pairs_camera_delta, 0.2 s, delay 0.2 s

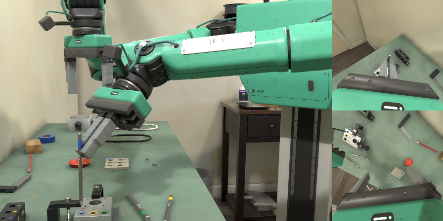R -173 -45 815, 0 99 16, -78 -10 62, 110. L -133 65 607, -50 75 -44, -75 -11 66, 5. Camera 299, 0 -99 -16

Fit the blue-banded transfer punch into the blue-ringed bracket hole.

R: position x=+0 y=+0 z=+0 rotation rx=+0.0 ry=+0.0 rz=+0.1 | L: position x=-1 y=+10 z=+0 rotation rx=+0.0 ry=+0.1 rz=-0.6 grip=-5
